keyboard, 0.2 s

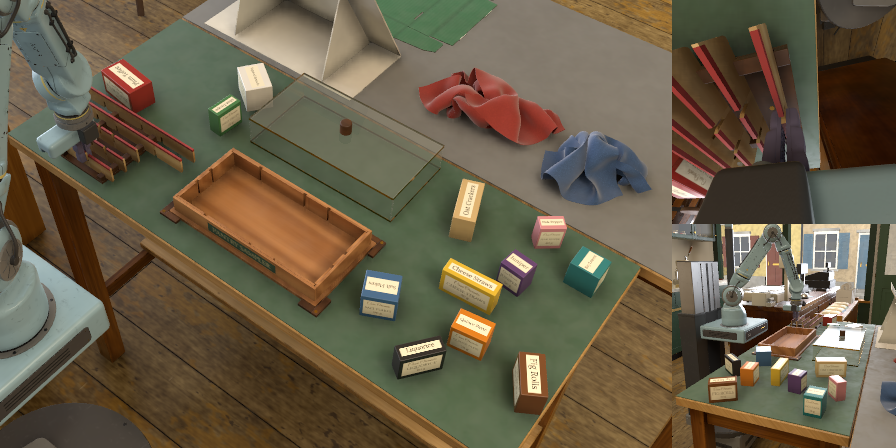R -451 1185 1166, 0 100 0, -61 0 -79, 3. Base. Camera 1219, 2 76 64, 100 -3 0

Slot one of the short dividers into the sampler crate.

> r1 x3
